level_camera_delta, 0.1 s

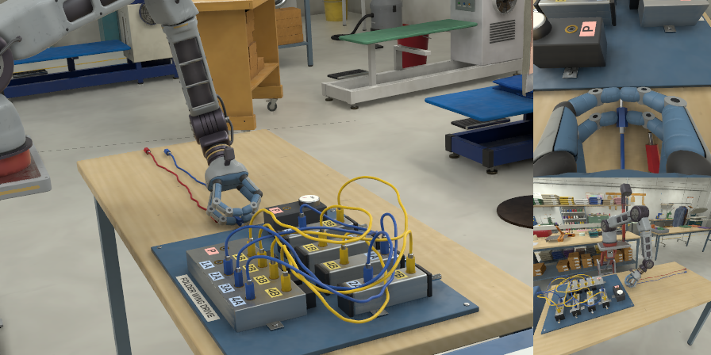R -103 655 1702, 26 68 -69, -93 -1 -36, 0, tips 18 -8 130, 18 4 130, -18 13 130, -18 -14 130. Base. Camera 661, -2 31 95, 100 7 0

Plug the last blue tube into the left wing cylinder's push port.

R502487501500499500500t500502499i500498499m500497498r500502499 B500500500
